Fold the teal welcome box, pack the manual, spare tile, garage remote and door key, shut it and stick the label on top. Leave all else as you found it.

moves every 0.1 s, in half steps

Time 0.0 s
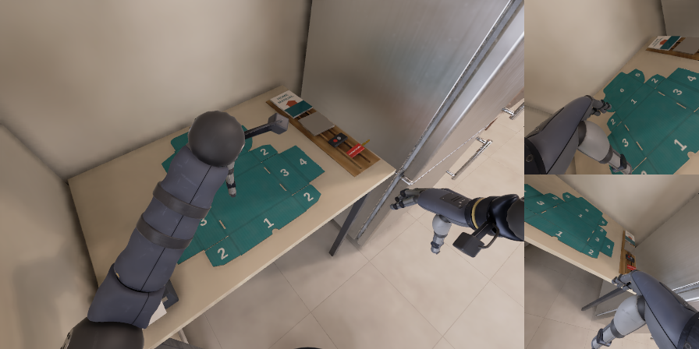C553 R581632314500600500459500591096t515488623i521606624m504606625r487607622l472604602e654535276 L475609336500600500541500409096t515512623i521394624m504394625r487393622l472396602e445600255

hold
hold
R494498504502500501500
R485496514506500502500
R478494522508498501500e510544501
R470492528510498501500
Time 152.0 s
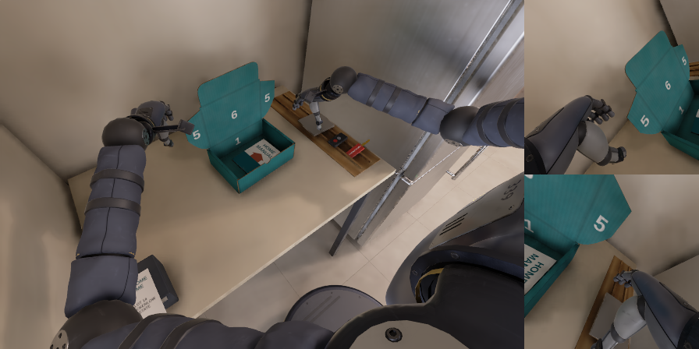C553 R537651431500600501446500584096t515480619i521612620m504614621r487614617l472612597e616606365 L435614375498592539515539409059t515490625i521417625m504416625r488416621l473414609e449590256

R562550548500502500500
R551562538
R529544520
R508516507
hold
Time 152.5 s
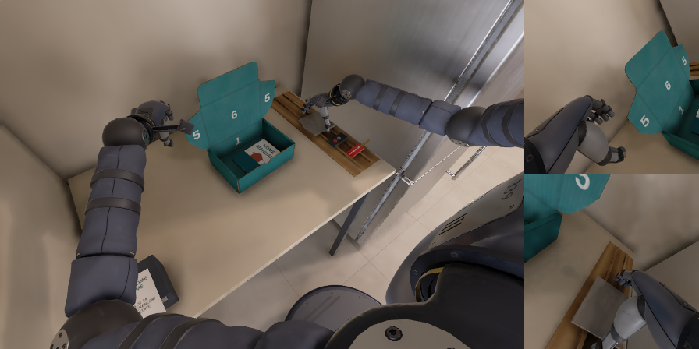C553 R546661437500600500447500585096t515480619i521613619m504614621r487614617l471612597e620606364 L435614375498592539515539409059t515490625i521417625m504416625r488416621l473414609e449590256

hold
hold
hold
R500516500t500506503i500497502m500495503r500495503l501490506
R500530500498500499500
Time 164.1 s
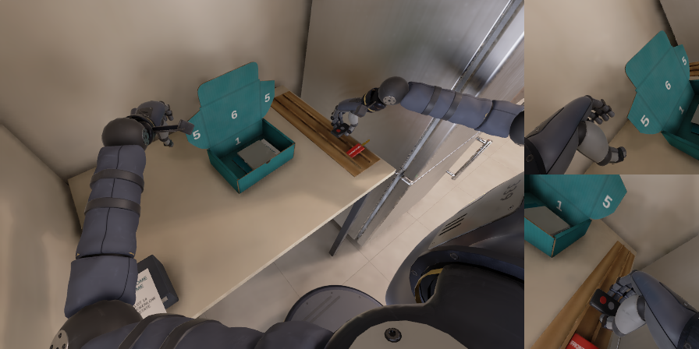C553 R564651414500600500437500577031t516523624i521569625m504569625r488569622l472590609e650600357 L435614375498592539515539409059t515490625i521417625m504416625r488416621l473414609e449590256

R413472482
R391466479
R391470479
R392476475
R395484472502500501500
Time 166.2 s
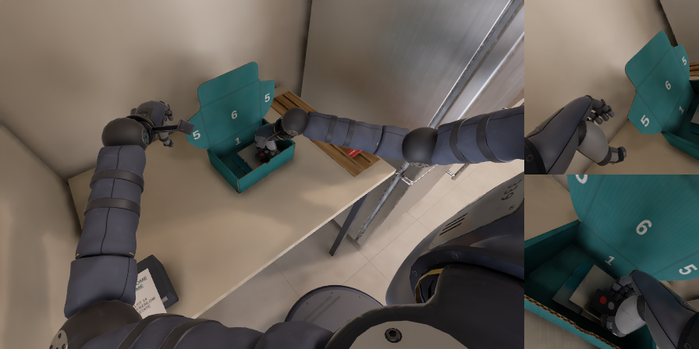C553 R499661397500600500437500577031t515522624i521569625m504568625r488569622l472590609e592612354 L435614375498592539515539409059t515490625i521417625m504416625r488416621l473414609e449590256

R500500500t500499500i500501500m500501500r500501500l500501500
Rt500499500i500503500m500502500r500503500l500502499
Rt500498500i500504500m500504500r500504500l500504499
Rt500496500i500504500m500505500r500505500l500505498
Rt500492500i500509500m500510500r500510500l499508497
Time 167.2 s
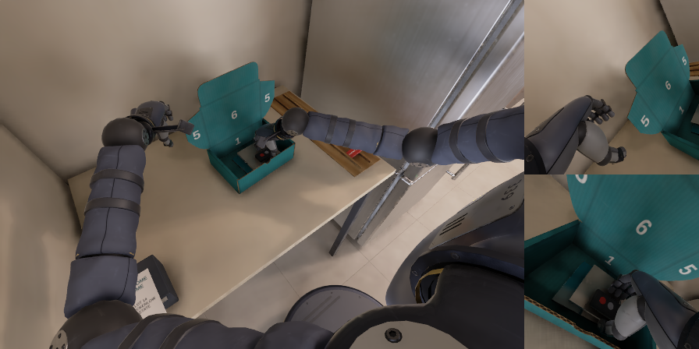C553 R498661397500600500437500577052t515513624i521580625m504580625r488581622l472594608e592612354 L435614375498592539515539409059t515490625i521417625m504416625r488416621l473414609e449590256

R506422500l501494502
R526416511l500495501
R549436524l500494500
R571466534l499498500
R587488535l500497500e579494522
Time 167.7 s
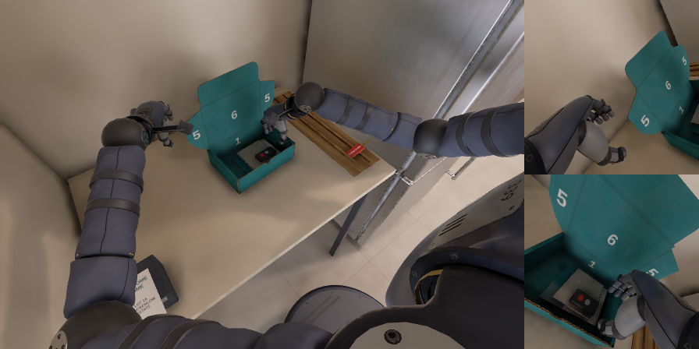C553 R508644401499600501437499577052t515513624i521580625m504580625r488581622l472585609e600610359 L435614375498592539515539409059t515490625i521417625m504416625r488416621l473414609e449590256

R594498535
R588500533
R555500520
hold
hold
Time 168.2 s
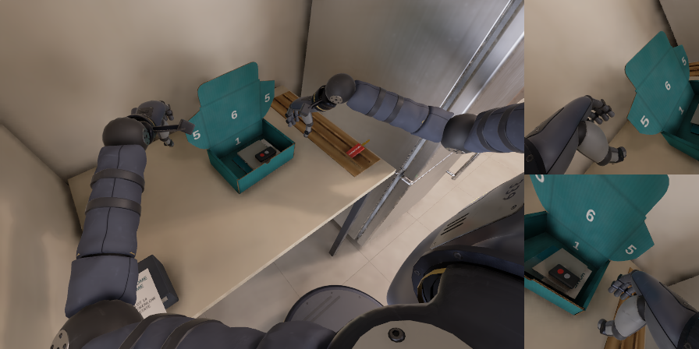C553 R526644408499600500437499577052t515513624i521580625m504580625r488581622l472583609e616609362 L435614375498592539515539409059t515490625i521417625m504416625r488416621l473414609e449590256

hold
hold
hold
R542506495500504500500t500499500i500501500m500501500r500501500l500501500
R580514488500508500500
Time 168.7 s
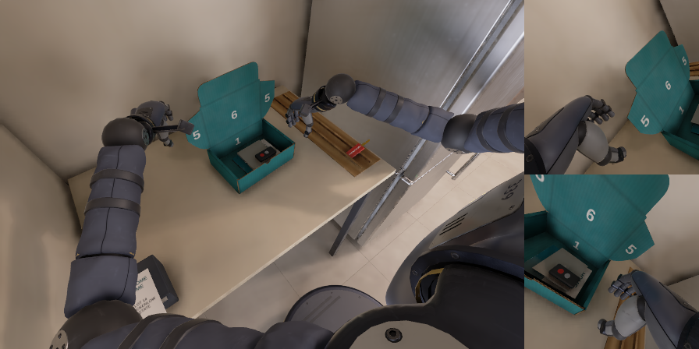C553 R526644407499600500437499577052t515513624i521580625m504580625r488581622l472583609e619609361 L435614375498592539515539409059t515490625i521417625m504416625r488416621l473414609e449590256

R597518486500510500500
R595516485500510500500
R594516484500510500500
R594518484498510499500
R591522486498510499500
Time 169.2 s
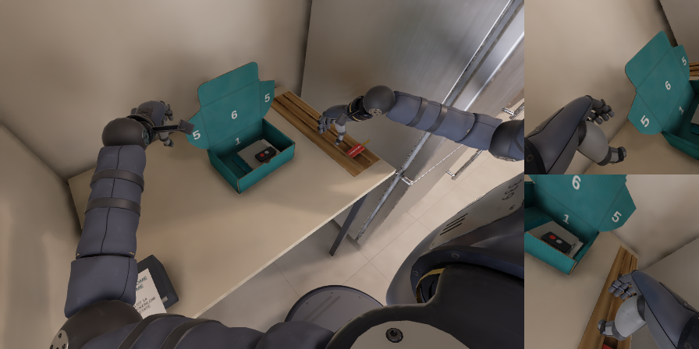C553 R554649403499600500445499584053t515512624i521581625m504581625r488582622l472584609e643607353 L435614375498592539515539409059t515490625i521417625m504416625r488416621l473414609e449590256

R588530487500508500500
R580546488
R566556490
R540540494
R513514498
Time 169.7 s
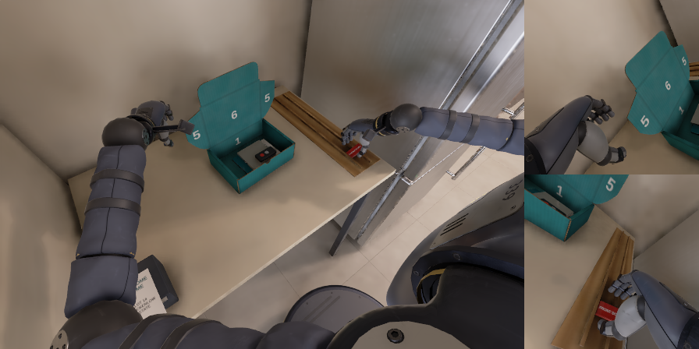C553 R572660400499600500448499585053t515512624i521581625m504581625r488582622l472584609e659602346 L435614375498592539515539409059t515490625i521417625m504416625r488416621l473414609e449590256

hold
hold
R504506493499502497500
R509514486499504497500
R506520487
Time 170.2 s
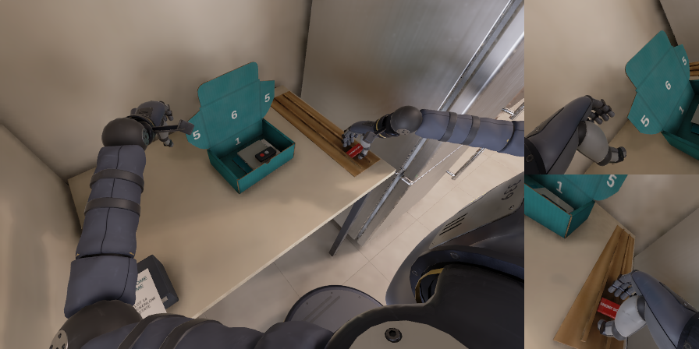C553 R573662398500600500449500586053t515512624i521581625m504581625r488582622l472584609e659603344 L435614375498592539515539409059t515490625i521417625m504416625r488416621l473414609e449590256

R502522494
R500514500
hold
hold
Rt500504500i500496500m500496500r500496500l500496500
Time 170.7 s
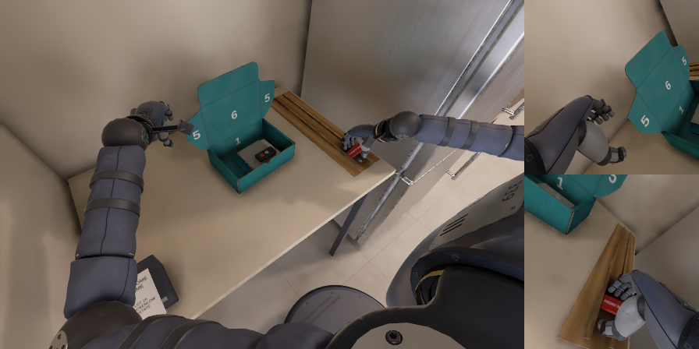C553 R574664398500600501450500586053t515513624i521581625m504581625r488581621l472584609e659604343 L435614375498592539515539409059t515490625i521417625m504416625r488416621l473414609e449590256

Rt500505500i500495500m500495500r500495500
Rt500505500i500495500m500495500l500496500
Rt500504500i500495500m500495500r500495500l500496500
Rt500504500i500495500m500495500l500495500
Rt500504500i500496500m500495500r500495500l500495500
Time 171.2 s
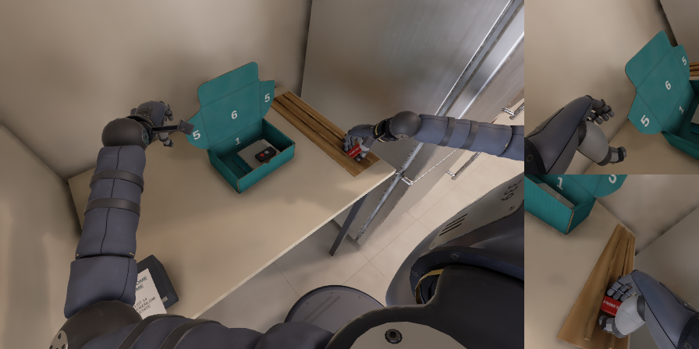C553 R573664398500600501449500586039t515519624i521573625m504573625r488578621l472577609e659604343 L435614375498592539515539409059t515490625i521417625m504416625r488416621l473414609e449590256

Rt500504500i500496500m500495500l500495500
Rt500504500i500496500m500495500r500496500l500495500
Rt500504500i500496500m500495500r500496500l500495500
Rt500504500i500496500m500495500r500496500l500495500
Rt500499500i500496500m500499500r500496500l500495500
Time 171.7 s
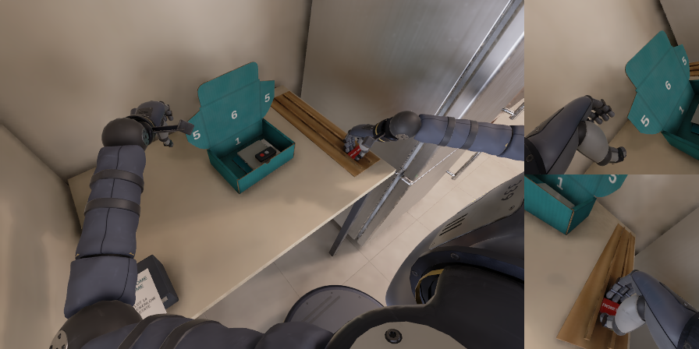C553 R573664398500600501449500586027t515524625i521566625m504567626r488574621l472568609e659604343 L435614375498592539515539409059t515490625i521417625m504416625r488416621l473414609e449590256

Ri500496500r500496500l500494500
Ri500495500m500501500r500496500l501494500
Ri500495500r500496500l501494500
Rt500506499i500499499m500498499r500501500l500499500
Rt500510498i500499499m500497499r500501500
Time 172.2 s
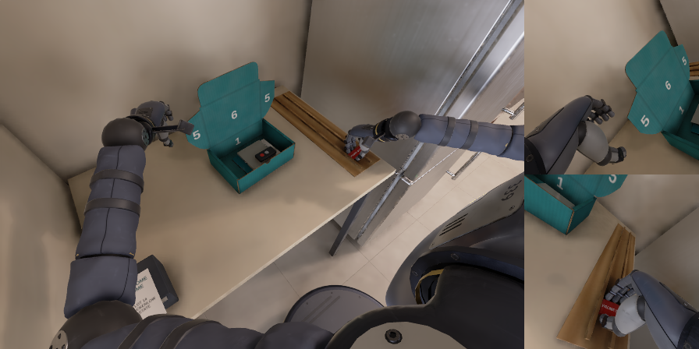C553 R574664398500600500449500586027t515523624i521563625m504566625r488572621l472561609e659604343 L435614375498592539515539409059t515490625i521417625m504416625r488416621l473414609e449590256

hold
Ri500497499
Rl500499500
Rt501507499m500497499
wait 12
R500502500
R500482500e507488511
R500460500
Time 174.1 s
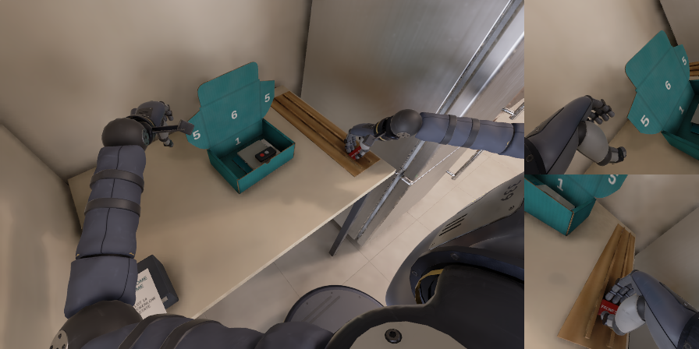C553 R574661398501600500449500586018t516529623i521561624m504564624r488573621l472561609e659603344 L435615375498592539515539409059t515490625i521417625m504416625r488416621l473414609e449590256

R499446502t500505499i499497500m500498500
R500446500t500504499i499498500m500499500l500499500
R501464498t499499501i500500501m500499501r500498501l500496500
Rt499500502i500498501m500497501r500496501l500494500
Rm500496501r500495500l500494500
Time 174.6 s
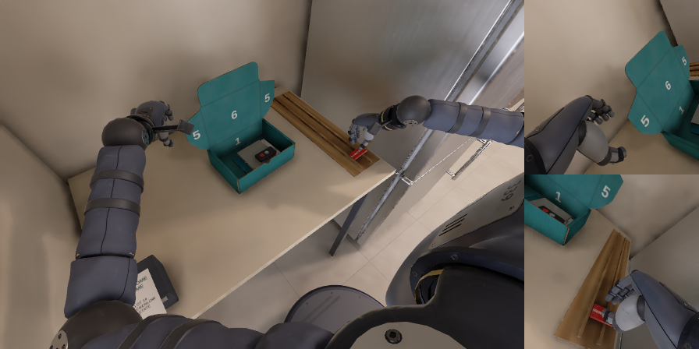C553 R574652398500600500450500586014t515531624i521559625m504561625r488570622l472556609e661599347 L435614375498592539515539409059t515490625i521417625m504416625r488416621l473414609e449590256

Rt500503500i500495500m500495500r500494500l500495500
Rt500505500i500495500m500494500r500494500
R500500500t500505500i500495500m500494500r500495500
Rt500504500i500495500m500495500r500494500
Rt500495500i500508500m500508500r500500499l500512500
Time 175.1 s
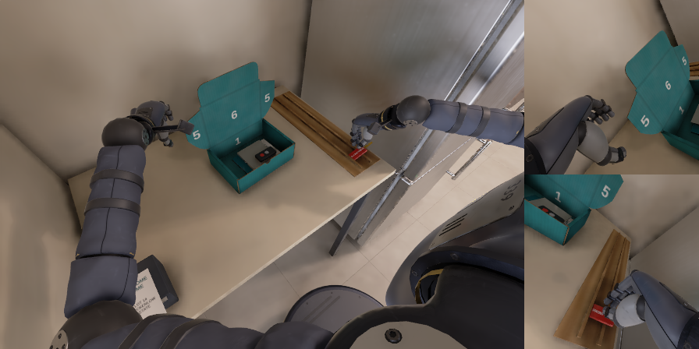C553 R574652398500600500450500586001t515537624i521552626m504553626r488561622l472553609e661599347 L435614375498592539515539409059t515490625i521417625m504416625r488416621l473414609e449590256

Rt500486500i500514499m500515500r500509500l499518500
Rt500478500i500524500m500524500r500519500l499522500
Rt500482500i500518500m500516500
Ri500514500m500512500r500511500l501512499
Rl501508499
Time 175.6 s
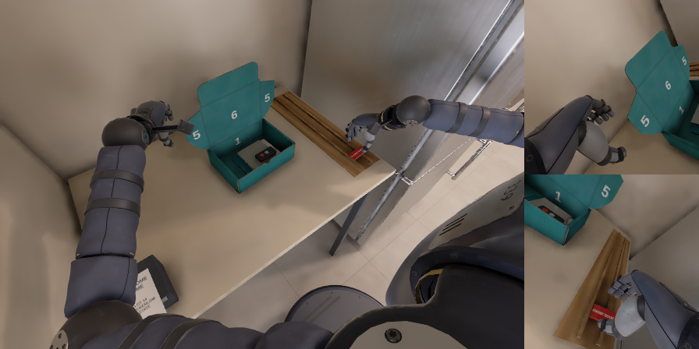C553 R574652398500600500450500586050t515514625i521579626m504579626r488581622l472580609e661599347 L435614375498592539515539409059t515490625i521417625m504416625r488416621l473414609e449590256

Rt500498500r500502500
hold
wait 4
R500508500
R500530500
R502544501
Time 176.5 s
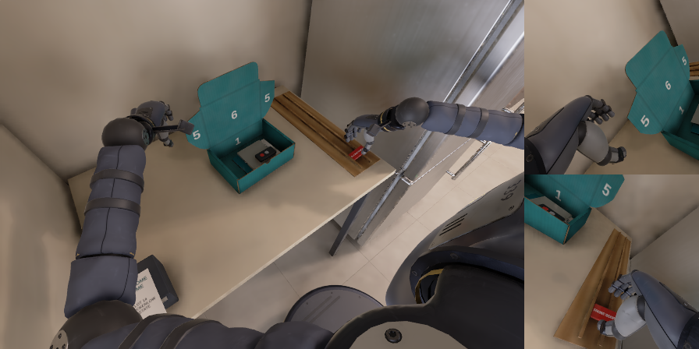C553 R574655398500600500450501586054t515512625i521581625m504581626r488582622l472583609e661600346 L435614375498592539515539409059t515490625i521417625m504416625r488416621l473414609e449590256

R502530501
R500510500
hold
hold
R503510497502494501500t500506500i500495500m500494500r500495500l500493500
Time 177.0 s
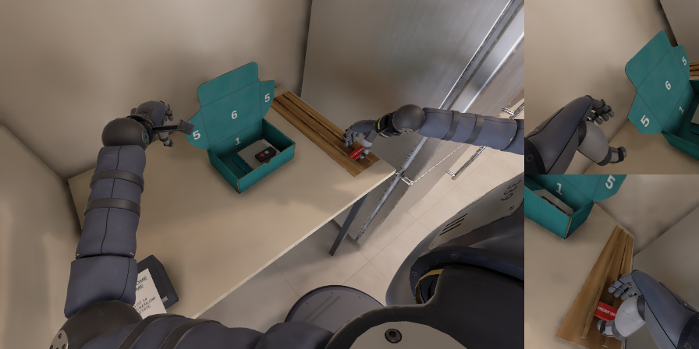C553 R574659398500600500449500586053t515512625i521581625m504581626r488582622l472583609e660601345 L435614375498592539515539409059t515490625i521417625m504416625r488416621l473414609e449590256

R508520496501490503500
R510524495500488500500t500506500i500495500m500494500r500495500l500494500
R508522494500488500500t500505500i500495500m500494500r500495500l500494500
R506514496t500504500i500495500m500494500r500495500l500494500
Rt500504500i500495500m500494500r500495500l500494500
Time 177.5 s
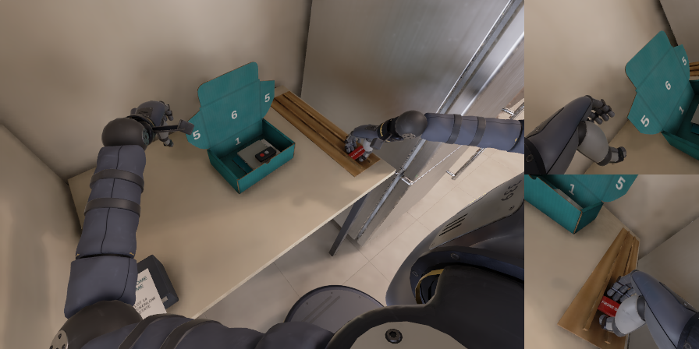C553 R575664397500600501442499581035t515521625i521572625m504570626r488575622l473572609e662599345 L435614375498592539515539409059t515490625i521417625m504416625r488416621l473414609e449590256

Rt500505500i500495500m500494500r500495500l500495500
Rt500505500i500495500m500494500r500495500l500495500
Rt500505500i500495500m500494500r500495500l500495500
Rt499500500i500494500m500499500r500495500l500496500
Ri500494500m500500499r500495500l500496500
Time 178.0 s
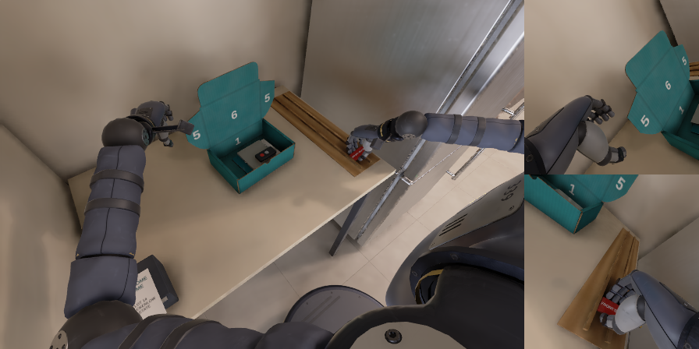C553 R575664397500600501442499581027t515523625i521565626m504565626r487569622l473564609e662599345 L435614375498592539515539409059t515490625i521417625m504416625r488416621l473414609e449590256

Rt500508498i500498499m500496498r500490500l500496500
Rt501516496i500497498m500494498
Rt502522494i500493497m501493498r500495501
Ri500491498m501493498r500499500
Ri500493498m501492497r500498499
